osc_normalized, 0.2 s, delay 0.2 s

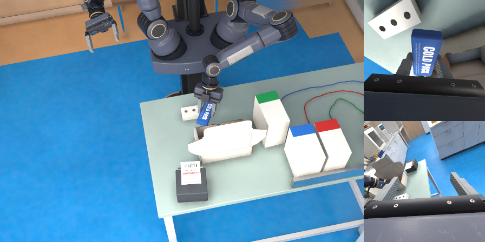R 187 -415 322, 96 7 -28, -3 -94 -34, 110. L 463 -46 104, 31 -18 -93, 51 86 0, 47. Base. Camera 1555 -244 1659, -57 5 -82, 17 98 -6

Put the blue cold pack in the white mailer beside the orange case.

[0.000, 0.000, 0.000, 0.000, 0.000, 0.000, -1.00, 0.245, 0.178, -0.002, -0.004, -0.004, 0.293, 0.46, 0.000, 0.000, 0.000]
